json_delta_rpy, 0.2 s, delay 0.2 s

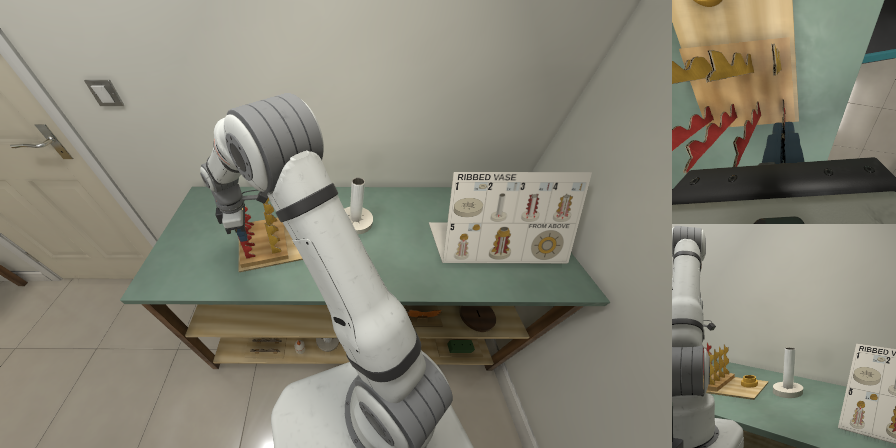R 588 227 935, 0 1 -100, -100 7 0, 3. Camera 1 125 1525, 66 -22 -71, -31 -95 0

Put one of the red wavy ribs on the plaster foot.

{"arm": {"position": {"x": -10.5, "y": -8.4, "z": 18.5}, "grip": 0.00}}
